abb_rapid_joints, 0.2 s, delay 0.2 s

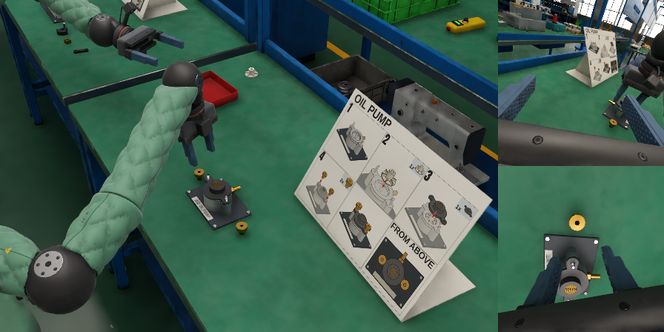R joints 92 50 -76 101 -94 100 -69, 813 -281 99, 14 -3 -99, 86 49 11, 52. L joints 108 47 -102 117 11 -18 -86, 814 7 229, 65 -76 -7, -76 -65 5, 110. Torso joints 468. Camera 536 -1366 966, 27 73 -63, 94 -35 -1
T_ROB_R: MoveAbsJ [91.6,49.8,-76.4,101.1,-93.7,100.3,-69.2], vmax, fine, tool0;
T_ROB_R: g_MoveTo 51.8;
T_ROB_L: MoveAbsJ [107.5,47.1,-101.6,116.7,10.9,-18.3,-86.0], vmax, fine, tool0;
T_ROB_L: g_MoveTo 110.0;
Set_torso [467.7];

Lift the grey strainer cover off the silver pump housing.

T_ROB_R: MoveAbsJ [90.9,52.8,-75.4,102.6,-97.1,97.9,-25.6], vmax, fine, tool0;
